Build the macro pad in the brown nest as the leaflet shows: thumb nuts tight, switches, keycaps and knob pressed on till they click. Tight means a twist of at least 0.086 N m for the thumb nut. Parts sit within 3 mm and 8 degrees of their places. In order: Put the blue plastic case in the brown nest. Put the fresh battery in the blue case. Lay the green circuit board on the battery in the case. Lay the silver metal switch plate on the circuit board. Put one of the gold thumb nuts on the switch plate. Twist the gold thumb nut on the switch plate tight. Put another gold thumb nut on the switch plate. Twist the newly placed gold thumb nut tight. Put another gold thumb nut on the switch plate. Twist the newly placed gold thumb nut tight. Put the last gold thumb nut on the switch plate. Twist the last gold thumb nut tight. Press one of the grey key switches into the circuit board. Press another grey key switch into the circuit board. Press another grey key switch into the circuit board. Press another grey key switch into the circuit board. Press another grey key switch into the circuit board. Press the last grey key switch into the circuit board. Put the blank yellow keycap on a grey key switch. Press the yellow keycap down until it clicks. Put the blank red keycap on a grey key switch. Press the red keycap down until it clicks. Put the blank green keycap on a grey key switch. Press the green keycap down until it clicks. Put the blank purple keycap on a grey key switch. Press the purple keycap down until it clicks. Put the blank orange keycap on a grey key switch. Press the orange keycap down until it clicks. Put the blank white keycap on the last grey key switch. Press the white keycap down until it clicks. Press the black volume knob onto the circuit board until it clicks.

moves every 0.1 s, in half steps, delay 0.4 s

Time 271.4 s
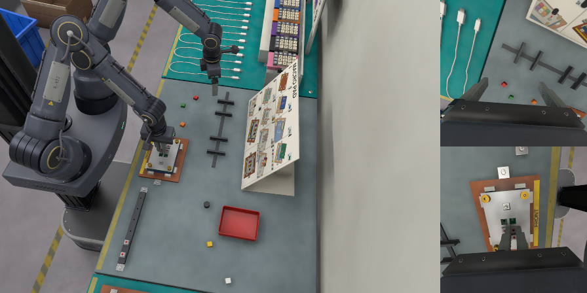C559 R452771413500600500401500516010e401656433 L498752479500600500518500402109e440641485

R493436474500500500503
R484448443e485462472
R475480412e516468460
R473496395e535468450
R472498393e541472443
R471498391e544474437
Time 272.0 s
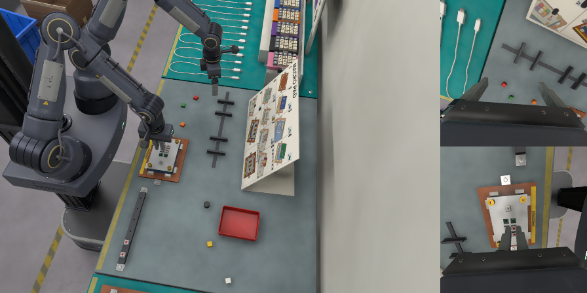C559 R451763409500600500401500516010e398652431 L498752479500600500518500402109e440641485

R468500390e545476430
R469500392e545478425
R472500393e543482422
R471500391e542486415
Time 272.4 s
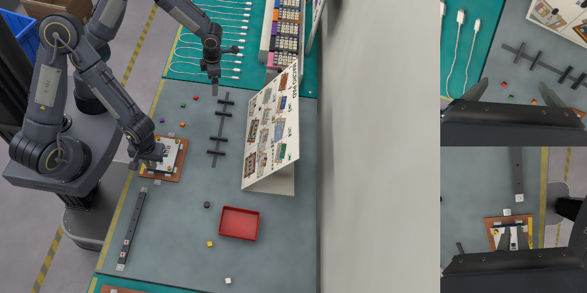C559 R446762389500600500401500516013e404645420 L498752479500600500518500402109e440640485

R471500391e538490411
R471498396e530494415
R473498395e527498412
R473502395e524504411
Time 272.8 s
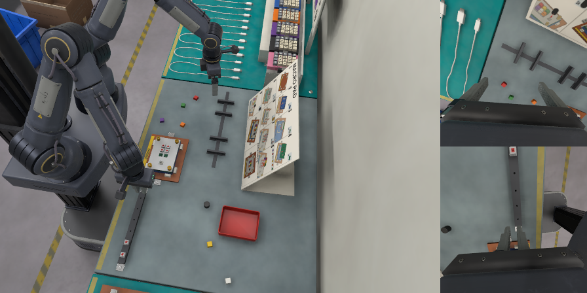C559 R439762363500600500401500516013e413640403 L498752479500600500518500402109e440640485

R475508403e522510417
R480522430e524516429
R487534462e527520443
R494530485e520518465
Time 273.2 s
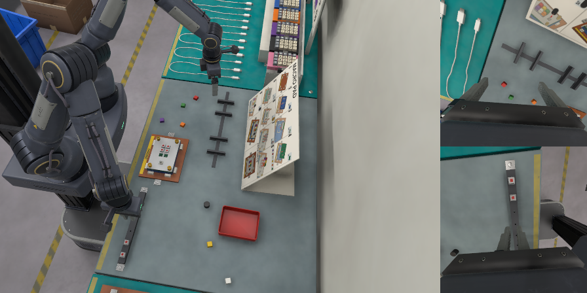C559 R433762340500600500401500516013e420637383 L498752479500600500518500402109e440640485

R498518496e511512483
R498508501e506506495
Re504502498
hold
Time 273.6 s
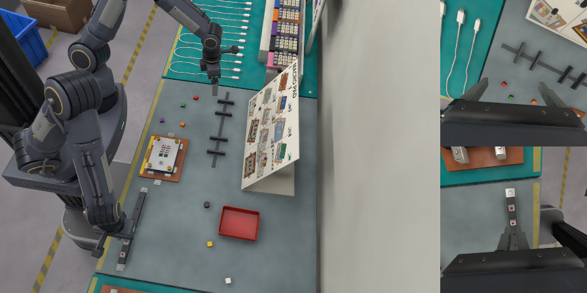C559 R430767327500600500401500516013e425640367 L498752478501600500518500402109e440640485

hold
hold
hold
hold
R500514500
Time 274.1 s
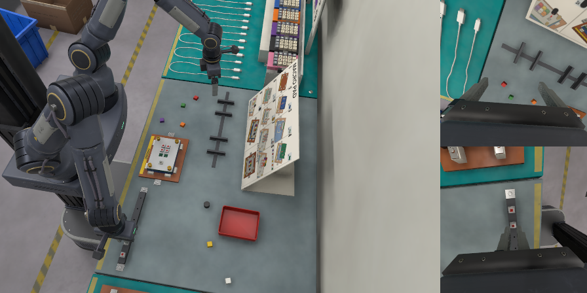C559 R430769327500600500401500516013e426642364 L498752478500600500518500402109e440640485

R500528500
R500526500
R500516500
R498508501
R498504501
hold
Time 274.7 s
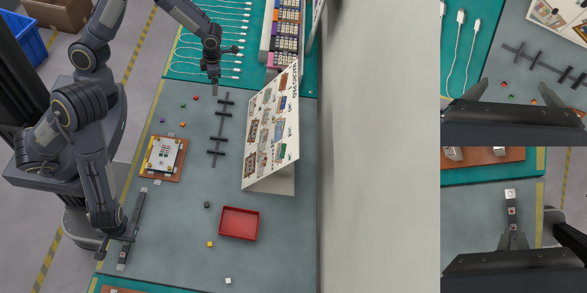C559 R430772327500600500401500516013e428643362 L498752479500600500518500402109e440640485

hold
R497498499499500498487
hold
hold
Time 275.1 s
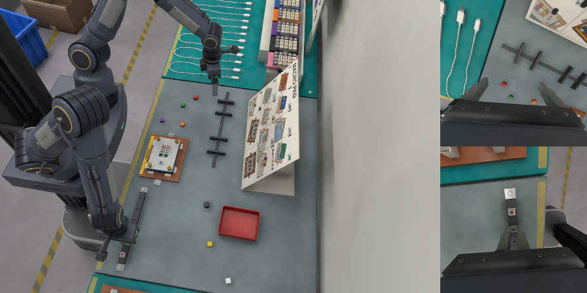C559 R430775327500600500401500516013e429645359 L498752478500600500518500402109e440640485

hold
hold
hold
R498466501
R501434506
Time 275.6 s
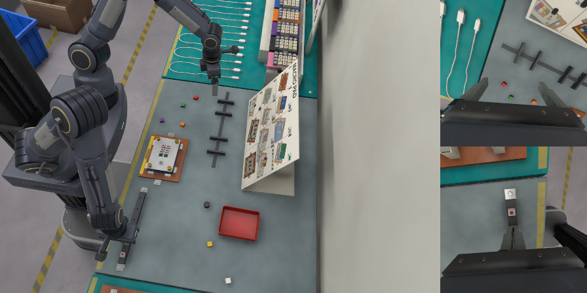C559 R430775327500600500401500516003e428644359 L498752478500600500518500402109e440640485

R509436536
R518454565501500502500e477482595
R526476586e485496598
R528492598e485502593
R529500600e482506588
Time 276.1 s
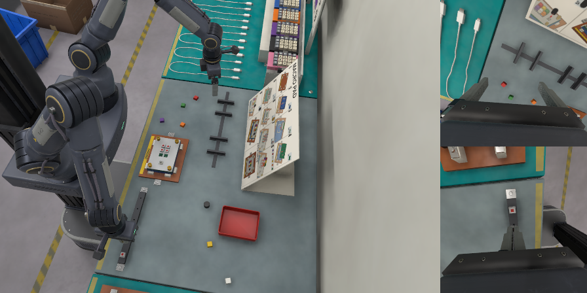C559 R430768327501600500401501516003e425640365 L498752478500600500518500402109e440640485

R529500600e479510585
R530500602e474512585
R531498603e470516583
R531498603e467518580
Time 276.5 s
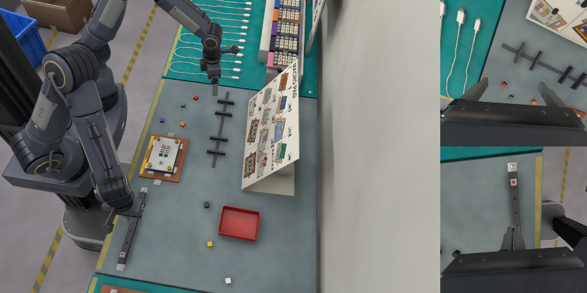C559 R436762344500600499401500516003e420638386 L498752479500600500518500402109e440640485

R531498599e467522571
R530500597e466524565
R531500599e465526563
R531500599e468528557
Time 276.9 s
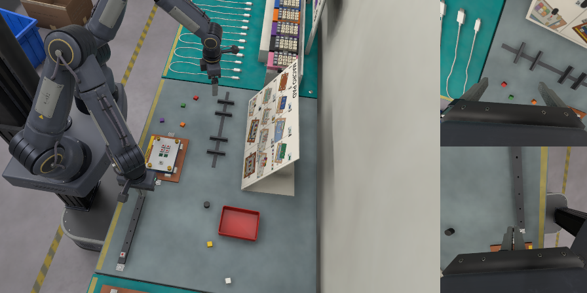C559 R443762366500600499401500516003e414641405 L498752479500600500518500402109e440640485

R529500595e473528548
R523508580502500499500e483528538
R515516555e498524526
R508518529e507518514
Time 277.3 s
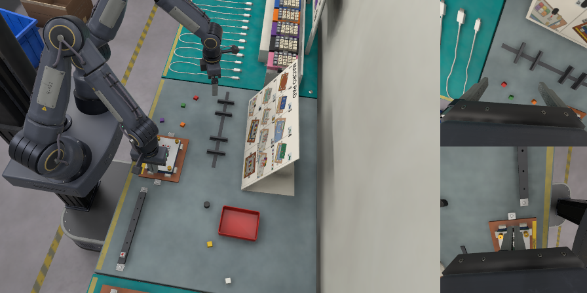C559 R450762388500600499401500516003e406646421 L498752479500600500518500402109e440640485

R503516510e510510506
Re507504501
hold
hold
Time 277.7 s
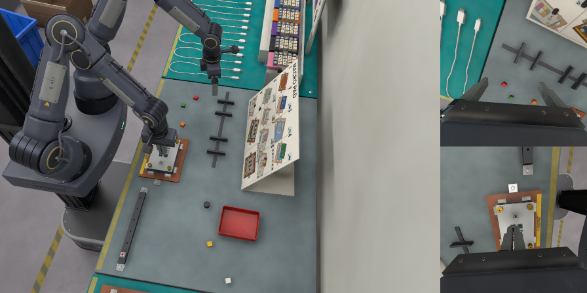C559 R455764406500600500401500516003e402652430 L498752479500600500518500402109e440641485

hold
hold
hold
hold
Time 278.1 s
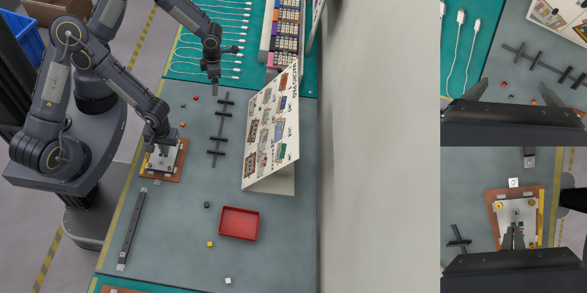C559 R456766407500600500401500516003e403654430 L498752479500600500518500402109e440640485

R498512496
R498524496
R498522496
R499514498
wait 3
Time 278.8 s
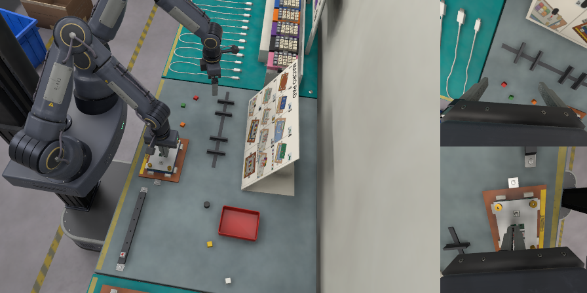C559 R456769407500600500401500516003e405655430 L498752479500600500518500402109e440640485

R497504499
R497510499
R497512499
R497516499
hold
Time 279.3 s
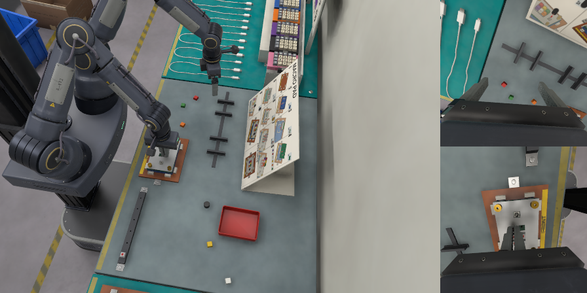C559 R456771407500600500401500516003e406656430 L498752479500600500518500402109e440640485

hold
R497506499
R497500499500500500510
R497500499500500500507
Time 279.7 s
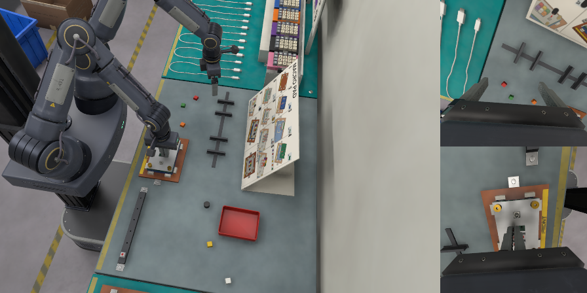C559 R456771407500600500401500516003e407656430 L498752479500600500518500402109e440640485

hold
hold
R498498496
hold
hold
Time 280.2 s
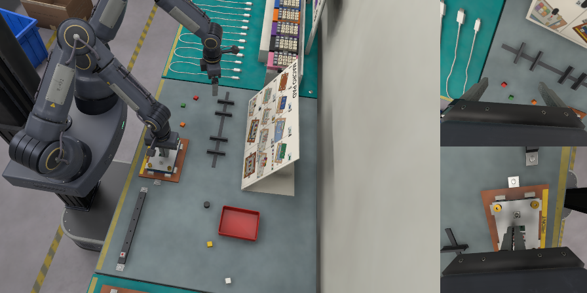C559 R456771407500600500401500516009e407656430 L498752479500600500518500402109e440641485

hold
hold
hold
R496466493
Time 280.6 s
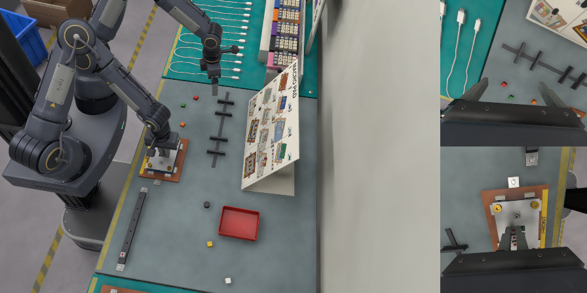C559 R456771407500600500401500516010e407656430 L498752479500600500518500402109e440640485

R492438480500500500503e467468488
R482448448e482464473
R473476417e512468458
R470492398e529470447
R469498397e536472443
R467500400e537476441
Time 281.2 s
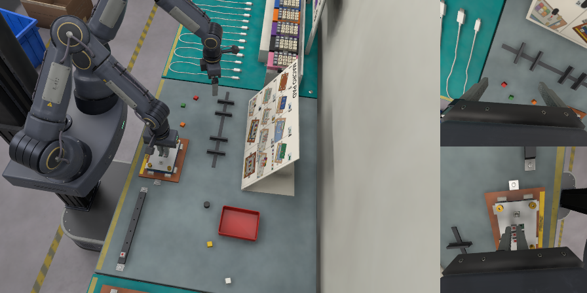C559 R455765405500600500401500516010e403652429 L498752479500600500518500402109e440640485

R468498402e538480433
R469500399500500500500e538480429
R469500397e537484423
R468500397e534486422
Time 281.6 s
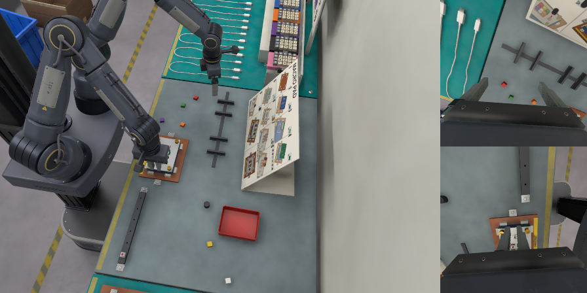C559 R449762385500600500401500516013e408645418 L498752479500600500518500402109e440641485

R466498398
R469498399
R469500399
R470500398
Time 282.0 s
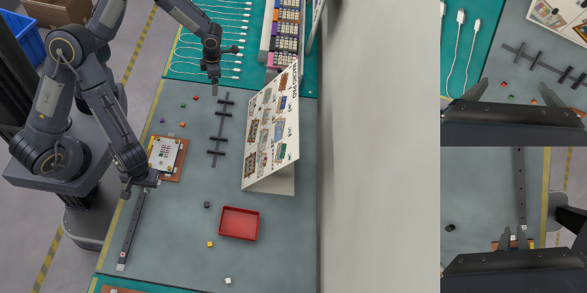C559 R443762363500600501401500516013e416640402 L498752479500600500518500402109e440641485

R469500399
R468504402e517512424
R471510414
R482522442
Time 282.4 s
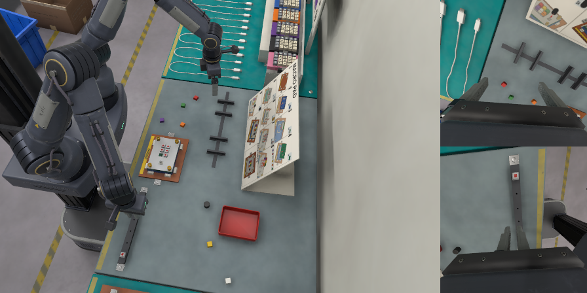C559 R436762342500600501401500516013e421638382 L498752479500600500518500402109e440640485

R491532469
R497528490
R497516499
R498506501
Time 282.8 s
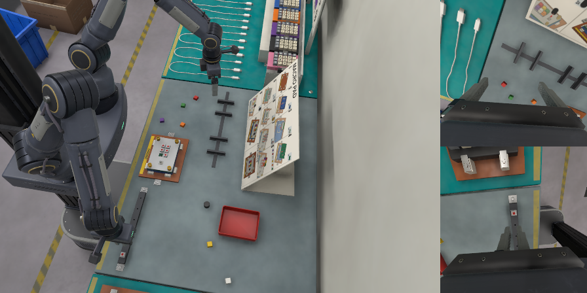C559 R430763321500600501401500516013e424640365 L498752478500600500518500402109e440641485

hold
hold
hold
hold
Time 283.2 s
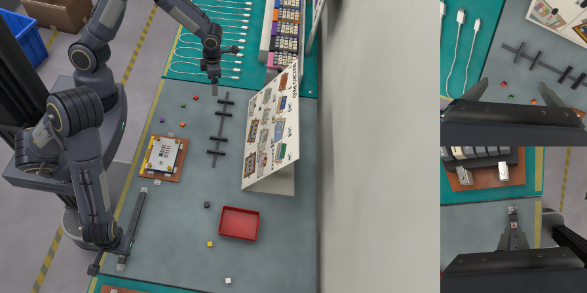C559 R429769316500600500401500516013e427643358 L498752478500600500518500402109e440640485

hold
R496500502
hold
hold
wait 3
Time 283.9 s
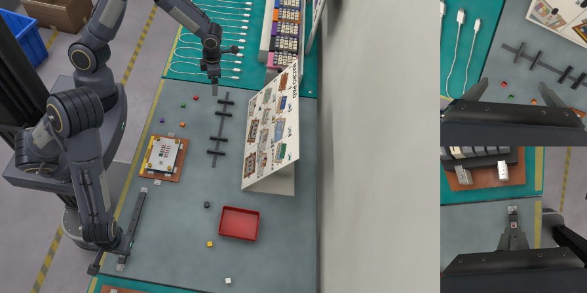C559 R429769317500600500401500516013e427644357 L498752478500600500518500402109e440640485

hold
R498514501
R498528501
R498526501
R498514501
R498508501
R498504501
hold
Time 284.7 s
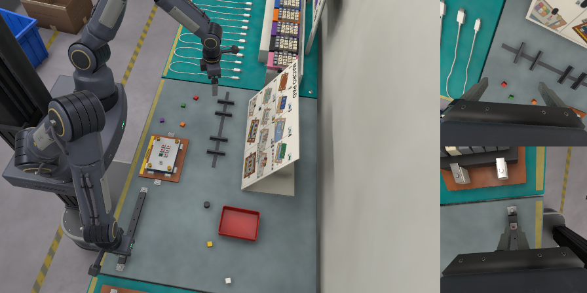C559 R429772317500600500401500516013e428645355 L498752479500600500518500402109e440640485

hold
R498500501500500500487
hold
hold
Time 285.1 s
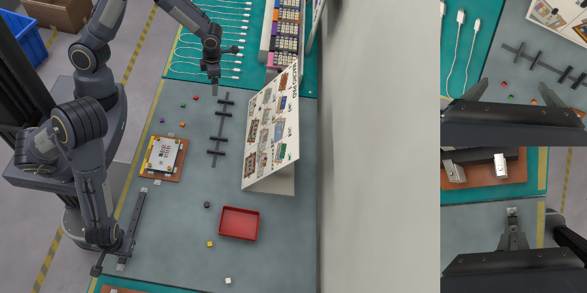C559 R429775317500600500401500516013e429647353 L498752478500600500518500402109e440640485

hold
hold
hold
hold
hold
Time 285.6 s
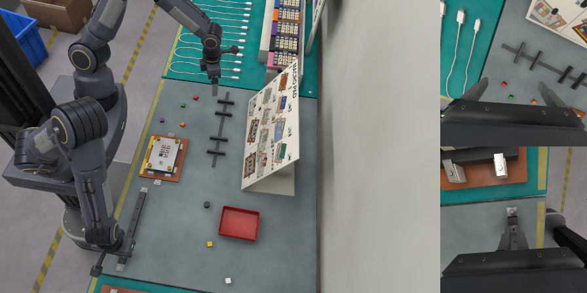C559 R429775317500600500401500516004e429647353 L498752478500600500518500402109e440640485

R498466501
R498434505
R506434533
R514454562e480474584
R520476587e488484590
R522492599e488492587
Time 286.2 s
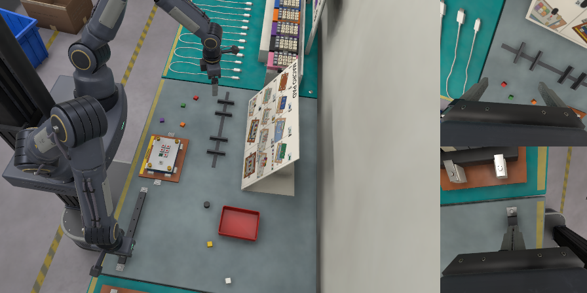C559 R429772317500600500401500516003e428645355 L498752478500600500518500402109e440641485

R523500603e486496586
R523500601e484500582
R523500601e479502585
R523498601e474506585
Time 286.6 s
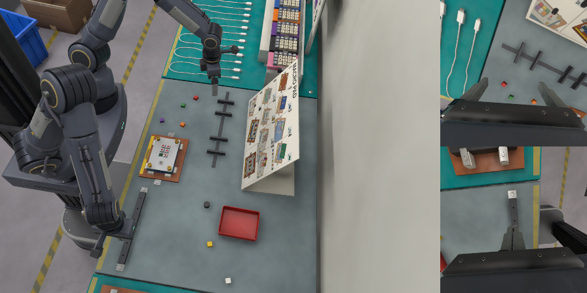C559 R432762329500600500401500516003e422638372 L498752479500600500518500402109e440640485

R523498603e467510584
R522500599e464514579
R523500603e462518580
R524498600e461518572
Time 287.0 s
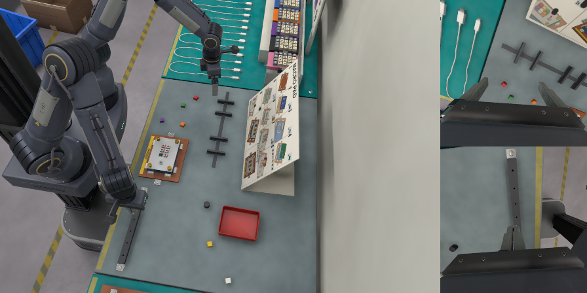C559 R437762351500600500401500516003e418638391 L498752479500600500518500402109e440640485

R523498598e460522566
R522500599e460524563
R522500599e462526558
R522500595
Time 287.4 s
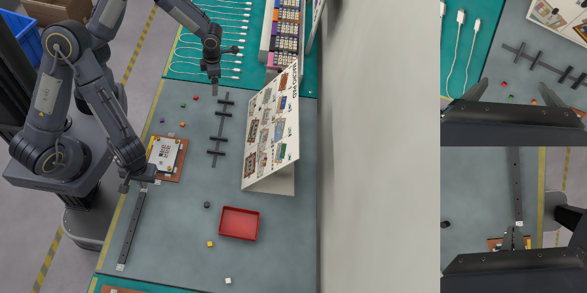C559 R442762373500600500401500516003e410642410 L498752479500600500518500402109e440640485

R519508576
R512516554
R506518529
R502516508
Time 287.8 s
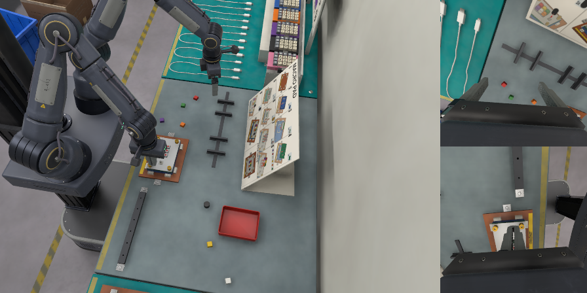C559 R448762395500600500401500516003e401647424 L498752479500600500518500402109e440640485

hold
R499502498
hold
hold
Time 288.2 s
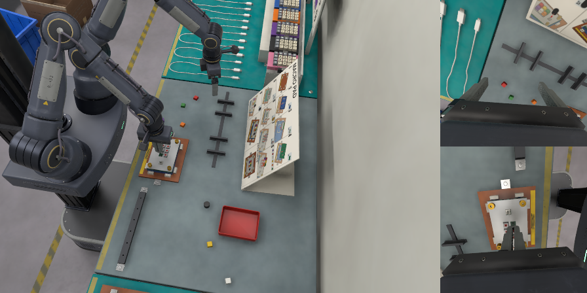C559 R451765408500600500401500516003e399652430 L498752479500600500518500402109e440640485

hold
hold
R498498496
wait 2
R496500497
hold
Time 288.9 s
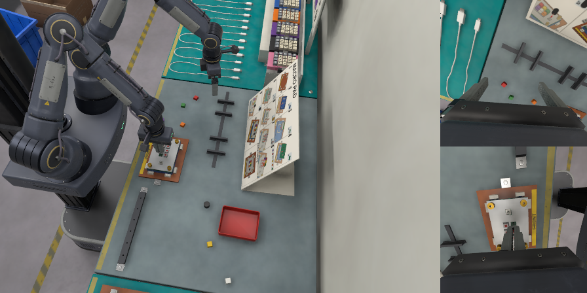C559 R451766408500600500401500516003e400652430 L498752479500600500518500402109e440640485

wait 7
R499510498
R499522498
R497522499
R497514499
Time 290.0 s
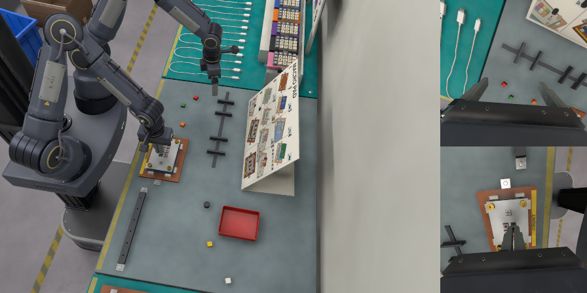C559 R451766408500600500401500516003e400652430 L498752479500600500518500402109e440640485

R497508499
hold
hold
hold
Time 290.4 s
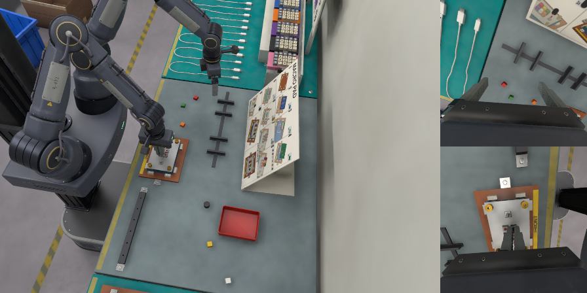C559 R451770408500600500401500516003e402654431 L498752479500600500518500402109e440640485

R499504498
R499508498
R499510498
R497514499e506512508
R497514499
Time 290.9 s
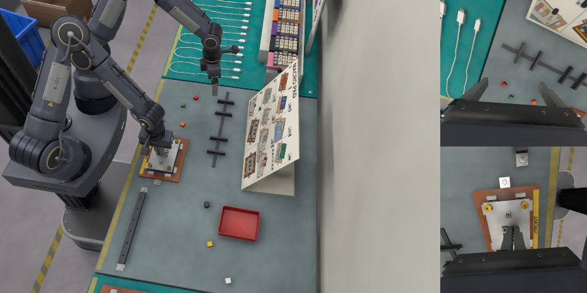C559 R451771408500600500401500516003e403654431 L498752479500600500518500402109e440640485

hold
hold
R497506499
R497500499500500500510
